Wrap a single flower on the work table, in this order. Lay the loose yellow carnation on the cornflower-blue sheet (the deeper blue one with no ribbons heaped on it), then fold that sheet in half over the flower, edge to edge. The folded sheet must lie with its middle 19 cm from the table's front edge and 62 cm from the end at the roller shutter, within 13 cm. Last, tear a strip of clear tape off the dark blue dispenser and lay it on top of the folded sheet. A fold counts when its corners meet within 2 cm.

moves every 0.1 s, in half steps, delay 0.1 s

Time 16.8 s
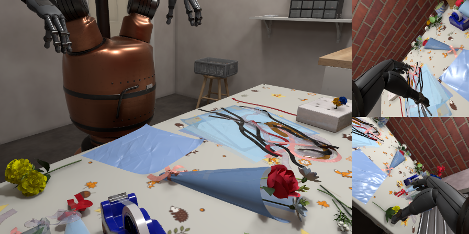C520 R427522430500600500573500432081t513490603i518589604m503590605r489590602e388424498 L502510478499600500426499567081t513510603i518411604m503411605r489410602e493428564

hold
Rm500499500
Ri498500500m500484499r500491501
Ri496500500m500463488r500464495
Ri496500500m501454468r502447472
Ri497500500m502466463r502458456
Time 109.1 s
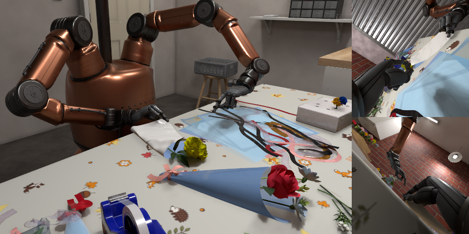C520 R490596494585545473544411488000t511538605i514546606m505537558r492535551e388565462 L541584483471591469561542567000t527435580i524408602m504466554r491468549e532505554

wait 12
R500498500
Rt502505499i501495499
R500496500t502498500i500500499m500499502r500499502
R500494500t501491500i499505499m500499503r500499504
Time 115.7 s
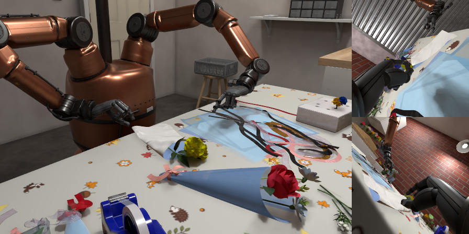C520 R461586472578560482558420487010t512524604i513555605m505537562r492534555e369521456 L541584483471591469561542567000t527435580i524408602m504466554r491468549e532505554

R489514563495504482500i500501500
R490522572493506479500
R499528558497506482500
R506534537497504487500
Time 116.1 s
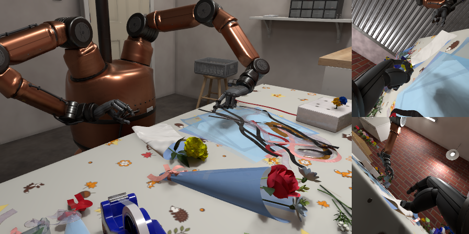C520 R460590486585548477546412488012t512522604i513557605m505537562r492534555e365541461 L541584483471591469561542567000t527435580i524408602m504466554r491468549e532505554

R510532525498502491500
R508522517499500496500
R504512509
hold
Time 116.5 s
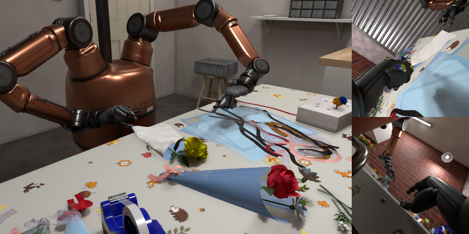C520 R462595490587544476542410488012t512522604i513556605m505537562r492534555e367550463 L541584483471591469561542567000t527435580i524408602m504466554r491468549e532505554

hold
hold
R508494486
R518492472
R521494470
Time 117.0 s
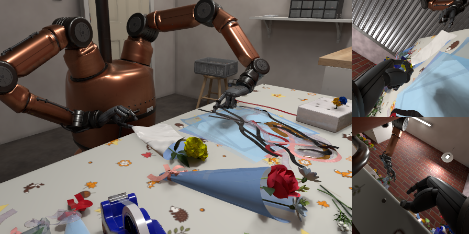C520 R462595488587544476542410489012t512522604i513556605m505537562r492534555e367549462 L541584483471591469561542567000t527435580i524408602m504466554r491468549e532505554

R521496477
R519498484
R519496493
R520494503
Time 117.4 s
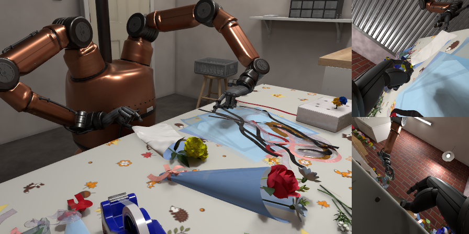C520 R467594483587544476542410488012t512522604i513556605m505537562r492534555e371548460 L541584483471591469561542567000t527435580i524408602m504466554r491468549e532505554

R528492512
R536494518
R545494525e524534504
R548494528
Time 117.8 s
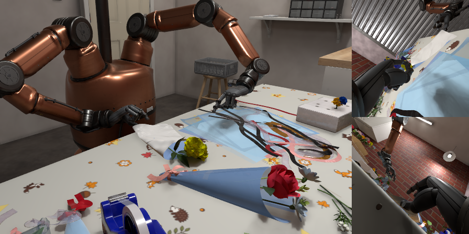C520 R475593486587544476542410489012t512522604i513556605m505537562r492534555e375553460 L541584483471591469561542567000t527435580i524408602m504466554r491468549e532505554

R548496530
R543498526
R533498522
R523496515
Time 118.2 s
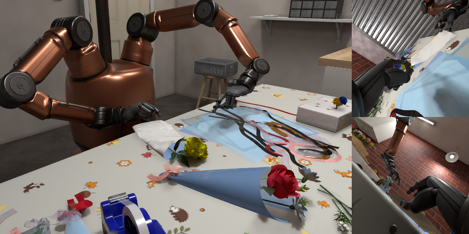C520 R485592492587544476542410488012t512522604i513556605m505537562r492534555e382560461 L541584483471591469561542567000t527435580i524408602m504466554r491468549e532505554

R516498511
hold
hold
hold
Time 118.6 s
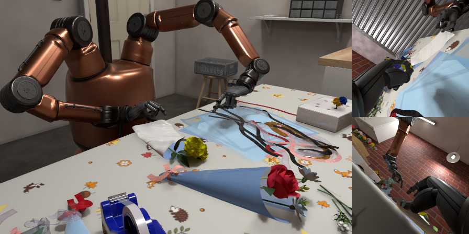C520 R488592494587544476542410489012t512522604i513556605m505537562r492534555e384562461 L541584483471591469561542567000t527435580i524408602m504466554r491468549e532505554

hold
Li500499500
Lt507496499i500492497m500502509r500501503
Lt514490496i499483490m500487539r500500523
Lt517485490i498480486m499444550r497472549
Lt512483484i498481484m499411525r494423538
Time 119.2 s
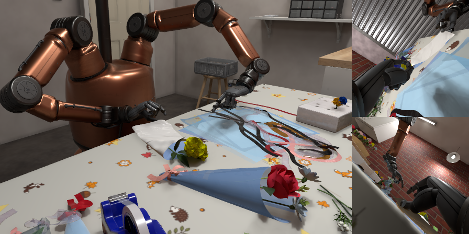C520 R487592494587544476542410489012t512522604i513556605m505537562r492534555e384562461 L541584483471591469561542567000t538429579i524395596m504464582r492471564e532505554

Lt506487486m500424496r494415510
Lt501492490i500494493m500461483r497443487
Lt499496495m500488490
Lt499499499i500499499m500492492r500492493
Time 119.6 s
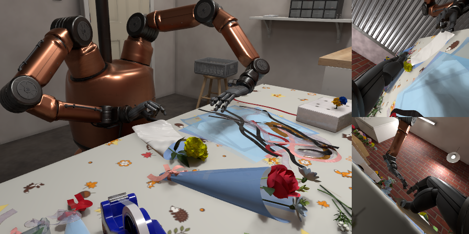C520 R487592494587544476542410489012t512522604i513556605m505537562r492534555e384562461 L541584483471591469561542567021t548414563i522381582m504380594r485388591e532505554

Lr500494494
R502500499 Lt500501502m500496496
R504500499 Lt500500501
hold
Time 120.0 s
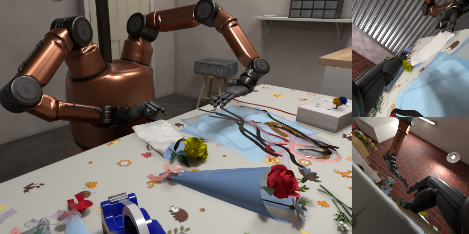C520 R488592493587544476542410489012t512522604i513556605m505537562r492534555e385562461 L541584483471591469561542567025t547413563i522380581m504372586r485379582e532505554

hold
Lt501500499
hold
Lt500500499
Lt499500500
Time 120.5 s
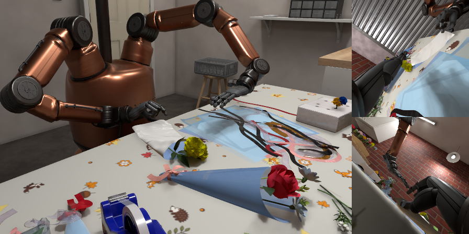C520 R488592493587544476542410489012t512522604i513556605m505537562r492534555e385562461 L541584483471591469561542567025t547413562i522380581m504371586r485379582e532505554

Rt500505500i500495500
hold
Ri500494500
Rt500504500i500494500
Rt500504500i501494500
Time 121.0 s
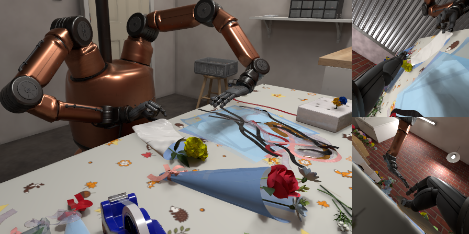C520 R488592493587544476542410489004t512527604i513551606m505537562r492534555e385562461 L541584483471591469561542567025t546413562i522380581m504371586r485379582e532505554

Rt500504500i501494500
Rt500504500i501494499
Rt500504500i501494499
Rt500504500i501495498
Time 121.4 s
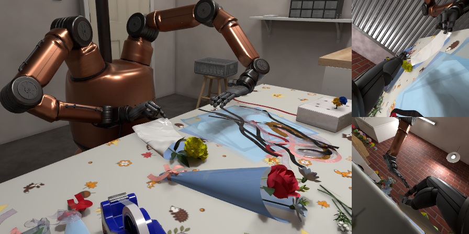C520 R488592493587544476542410489000t513532604i514544605m505537562r492534555e385562461 L541584483471591469561542567025t546413562i522380581m504371586r485379582e532505554

Rt500505500
Rt500505500i500496499
Rt500506500i500498500
Rt500507499i500497499
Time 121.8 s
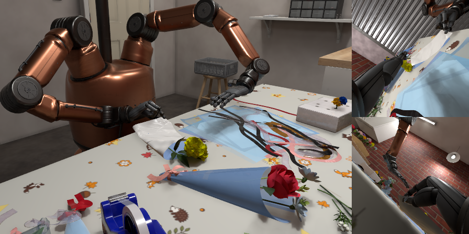C520 R488592493587544476542410489000t512534606i514543605m505537562r492534555e385562461 L541584483471591469561542567025t546413562i522380581m504371586r485379582e532505554

Ri501498499
Rt501510497i501493498m500500499r500500499
Rm500500497r500500498
R500498500501500498500t501511497i501493497r500500497 L498500501
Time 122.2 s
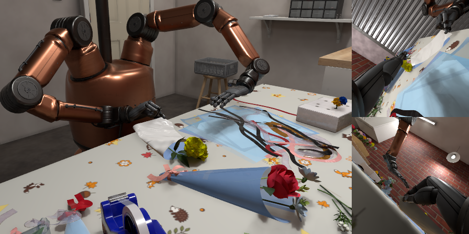C520 R488592493587544476542410489000t512535606i514543605m505537561r492534554e385562461 L541584483471591469561542567025t546413562i522380581m504371586r485379582e532505554

R499490498504500495500t501510497m500500497 L487506509504504493500
R495480496505500489500r500501498 L474514520510508488500
R489470495509500484500 L459522528515512483500
R483462493512500478500 L449530536520516479500
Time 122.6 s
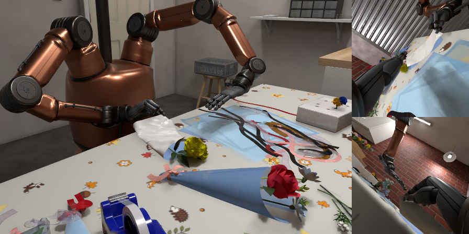C520 R487588493590538478535408485000t512536605i514544605m505537558r492534551e383561461 L536588488477595477568532566025t546413562i522380581m504371586r485379582e530499553

R480458490511500476500m500500499 L444532536523516475500
R478460488511500476500 L441532534521516475500e462460471
R480468490510500478500 L434532513515512483500e465476468
R482478491509500484500 L430532491508506492500e475496470
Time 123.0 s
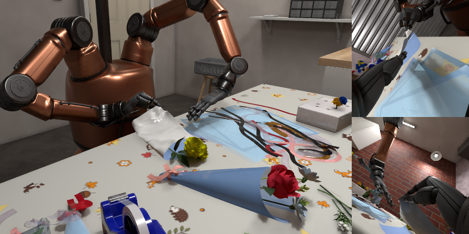C520 R483579490595523481518405477000t512536605i514543605m506537557r492535551e379560462 L523596494492599493579510561025t546413562i522380581m504371586r485379582e523492547

R489488493505500491500 L443530482e486508477
L457524484e492512483
L472520488e495514486
L486520492
